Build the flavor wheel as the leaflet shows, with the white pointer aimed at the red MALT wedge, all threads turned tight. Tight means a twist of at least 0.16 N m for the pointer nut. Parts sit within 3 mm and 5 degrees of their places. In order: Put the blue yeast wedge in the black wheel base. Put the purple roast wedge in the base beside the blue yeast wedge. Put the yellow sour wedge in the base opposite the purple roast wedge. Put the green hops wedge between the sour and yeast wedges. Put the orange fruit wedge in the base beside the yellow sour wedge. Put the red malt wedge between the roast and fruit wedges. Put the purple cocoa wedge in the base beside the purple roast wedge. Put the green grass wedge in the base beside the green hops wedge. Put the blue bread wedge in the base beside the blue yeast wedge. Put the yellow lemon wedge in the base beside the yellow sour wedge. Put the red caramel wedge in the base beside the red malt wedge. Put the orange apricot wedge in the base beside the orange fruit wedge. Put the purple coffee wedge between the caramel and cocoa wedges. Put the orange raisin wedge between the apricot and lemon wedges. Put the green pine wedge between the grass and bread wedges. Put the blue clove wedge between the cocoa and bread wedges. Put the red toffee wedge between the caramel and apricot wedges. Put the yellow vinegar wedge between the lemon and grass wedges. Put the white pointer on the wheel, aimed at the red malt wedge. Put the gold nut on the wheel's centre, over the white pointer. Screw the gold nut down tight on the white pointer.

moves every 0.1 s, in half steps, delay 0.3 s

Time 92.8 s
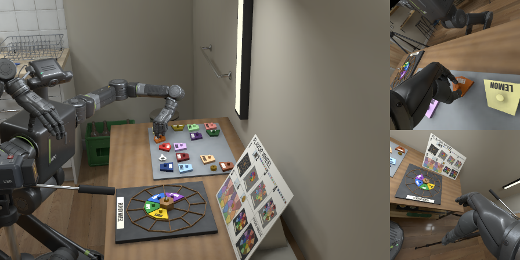C526 R378656564499600501596501473096t515488623i521606624m504606625r487607622l472604602e327658517 L452745738500600500566500575006t515468624i516437625m506456575r490460566l479461559e398697771

Lt500499500i500502500
Lt501495498i501506498m500500499r500500499
Lt501491497i502510496m500500497r500500497l500500498
L498490498t501489496i502511496
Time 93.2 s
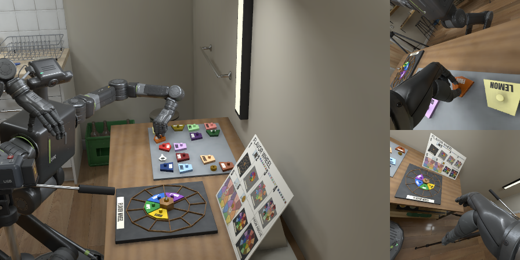C526 R378656564499600501596501473096t515488623i521606624m504606625r487607622l472604602e327658517 L452745738500600500566500575002t515466625i516441626m506456575r490460566l479461559e398697771

L498474498m500500497r500500497l501500497
L502452490498496500500t501488496m500500497r500500497e504488500
L505434472498490500500m500500497r500500497l501499498e506484498
L511426442500478500500t501489497m500500497r500500497l500500498
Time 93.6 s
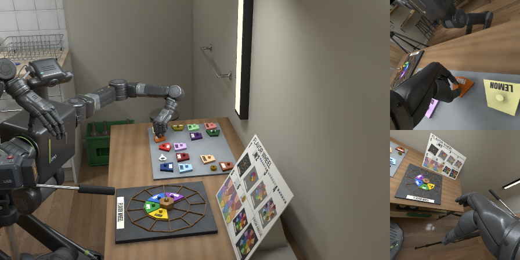C526 R378656564499600501596501473096t515488623i521606624m504606625r487607622l472604602e327658517 L452744738500600500566500575001t515465624i516442625m506456572r490460564l479461557e398697771

L514432406502464500500
L519450380500454500500m500500497r500499497l500500498
L523474363500448500500
L523492359500446500500m500500497r500499498l500499498
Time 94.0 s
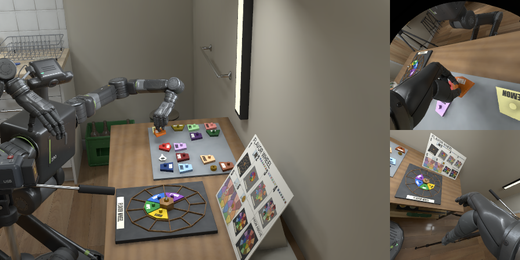C526 R378656564499600501596501473096t515488623i521606624m504606625r487607622l472604602e327658517 L453732731500600500558500581001t515465624i516442625m507456568r490460560l479461554e399694771

L525498357498444500500
L525498359498444500500m500499497r500499498l500499499e537492475
L523498359498444498500e545488467
L523498359500446498500e551488461
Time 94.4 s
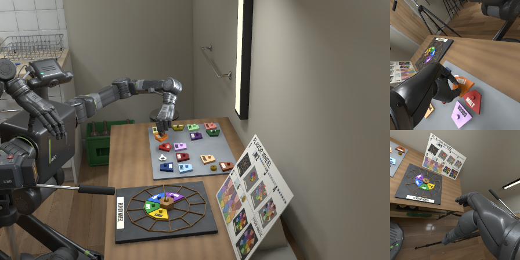C526 R378656564499600501596501473096t515488623i521606624m504606625r487607622l472604602e327658517 L458728705499600501527499596001t515465624i516442625m507456565r490459557l479460552e404694768

L523500359500446498500t502489496r499499499l500499499e561486447
L525500357498444498500e565482439
L525500357498444498500e568474425
L523500359498444498500
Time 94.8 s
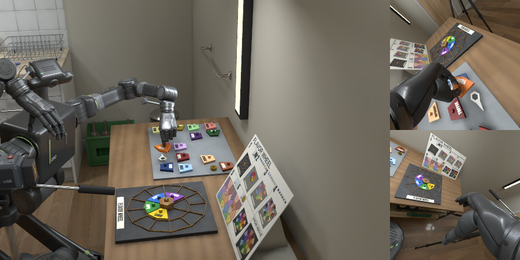C526 R378656564499600501596501473096t515488623i521606624m504606625r487607622l472604602e327658517 L462727677499600501490499600002t515465624i516442625m507455563r490458556l478459551e413692761

L523496357500446498500
L523498359500446496500
L525500357500444496500e561468365
L525498359500442496500e551466349
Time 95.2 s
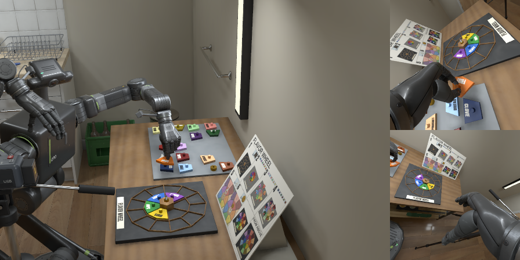C526 R378656564499600501596501473096t515488623i521606624m504606625r487607622l472604602e327658517 L467727650498600500455499589001t515465624i516442625m507455563r490457555l478458551e427687746

L525498361500444498500e537468343
L525498359500444498500
L525498359500444498500
L523498363500446498500
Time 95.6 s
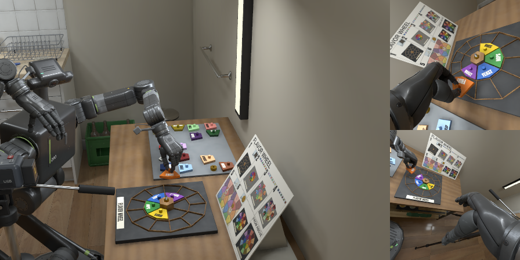C526 R378656564499600501596501473096t515488623i521606624m504606625r487607622l472604602e327658517 L472727619499600500423499563001t515465624i516442625m507455563r490457555l478458551e440680713

L521500374500450498500
L516510400500460496500
L511522436500472496500
L507532470500484498500e487534446
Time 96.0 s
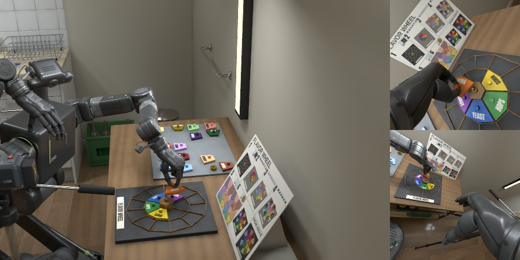C526 R378656564499600501596501473096t515488623i521606624m504606625r487607622l472604602e327658517 L476727595498600500407498536001t515465624i516442625m507455563r490457555l478458551e441678687

L504532492
L500522500
L498508502
L498500502
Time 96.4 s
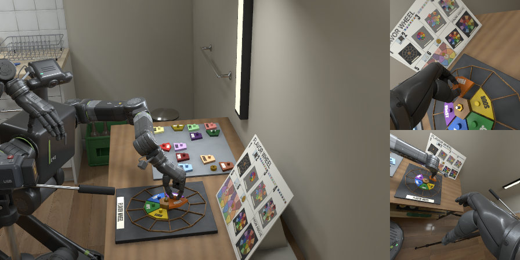C526 R378656564499600501596501473096t515488623i521606624m504606625r487607622l472604602e327658518 L478732583499600500402499519001t515465624i516442625m507455563r490457555l478458551e436682667

hold
hold
hold
hold
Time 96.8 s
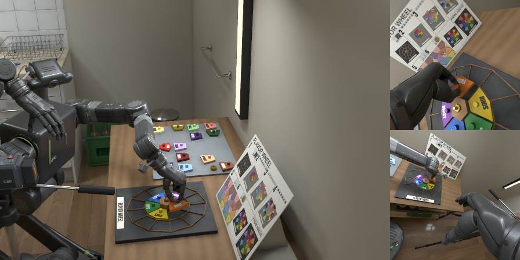C526 R378656564499600501596501473096t515488623i521606624m504606625r487607622l472604602e327658518 L478734583499600500402499519001t515465624i516442625m507455563r490457555l478458551e436684666

L498498504
L498496506
L498496506
Lt503489497
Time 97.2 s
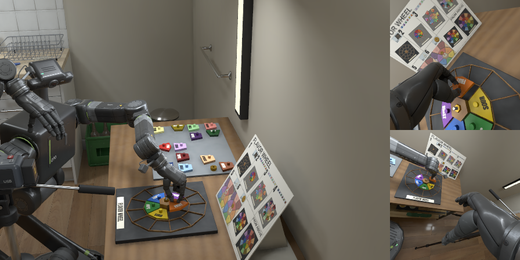C526 R378656564499600501596501473096t515488623i521606624m504606625r487607622l472604602e327658518 L478734583499600500402499519001t515465624i516442625m507455563r490457555l478458551e436684666

hold
hold
L494514502496496496500e504520502
L490530502492492492500e506534510
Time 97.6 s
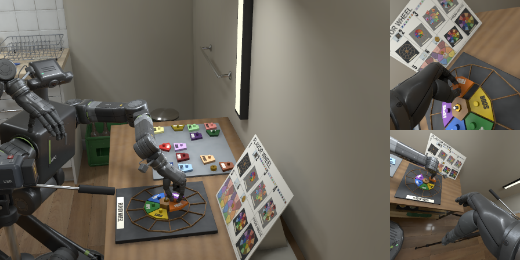C526 R378656564499600501596501473096t515488623i521606624m504606625r487607622l472604602e327658518 L478734583499600500402499519002t516465624i516442625m507455563r490457555l478458551e436684667

L490540502488492490500e508538514
L494532504490496490500e508528516
L494522508494498494500
L494512510t501492498i501508498
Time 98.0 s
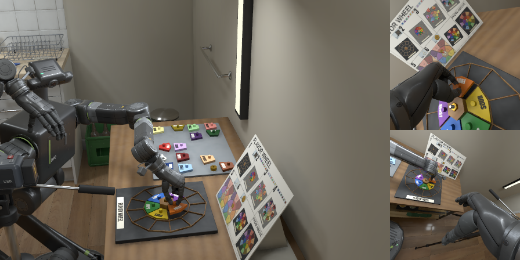C526 R378656564499600501596501473096t515488623i521606624m504606625r487607622l472604602e327658518 L477738583502600497401503516002t517465624i516442625m507455563r490457555l478458551e437688668

L500504504506500506500t500497499i500503499
L502508498514500512500t500501500i500500499
L500506496512500512500t500502500i500499500
L498502498506500506500t500502500i500498500
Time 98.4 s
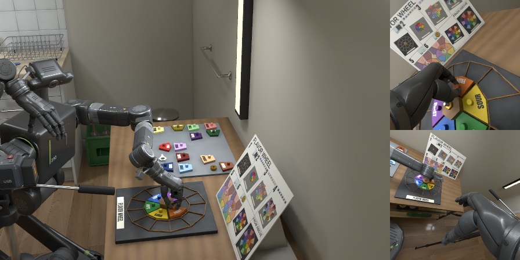C526 R378656564499600501596501473096t515488623i521606624m504606625r487607622l472604602e327658518 L476742584506600493401507515002t517465624i516441626m507455563r490457555l478458551e438691671

Lt500502500i500498500
Li500497500
hold
L500490502
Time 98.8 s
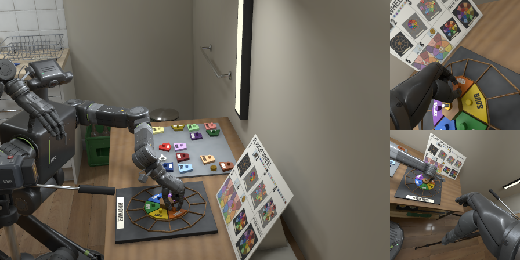C526 R378656564499600501596501473096t515488623i521606624m504606625r487607622l472604602e327658518 L477744583500600500401500515006t516468624i516440625m507455563r490457555l478458551e437692666

L500474502
L498454506t500505500i499494500m500501503r500502502l500501502
L496438512500504498500t499507500i499494500m500501504r500501504l500501503
L493440536500512500500m500502505r500502507l501502506
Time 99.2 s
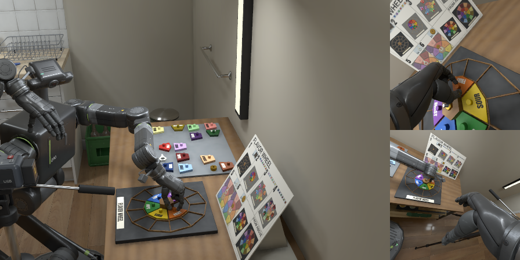C526 R378656564499600501596501473096t515488623i521606624m504606625r487607622l472604602e327658518 L477742583500600500401500515007t516468624i516437625m507455563r490457555l478458551e437691666

L489454568500522500500m500500506l501501504e524472588
L486474604500532500500e531484629
L483488626500540500500m499499504r500500502l500500502e523494658
L479496640500546502500r500500502e512506672
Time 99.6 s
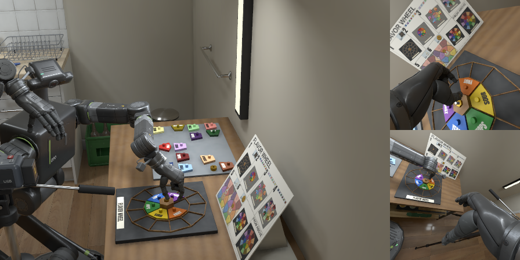C526 R378656564499600501596501473096t515488623i521606624m504606625r487607622l472604602e327658518 L476733587500600500402500520016t515475624i515432625m507457568r490460561l478460555e438687669

L475498645500548502500m500500502r500500502e496514672
L475500645500548502500m500500502r500500502l501500501e478518673
L477500643500548502500l501500501e461518663
L477500643500548502500e445516657
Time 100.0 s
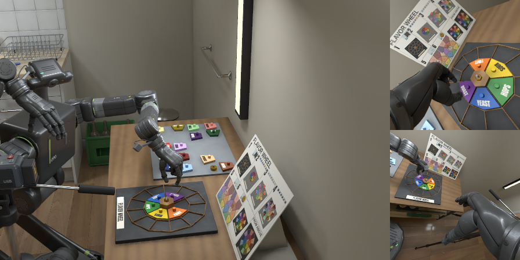C526 R378656564499600501596501473096t515488623i521606624m504606625r487607622l472604602e327658518 L473730611501600500411501545017t515475624i515431625m506456572r490460564l478460558e442685698

L477500643502548502500l500500501
L477500643500548502500
L477500645500548502500
L477500645500548502500
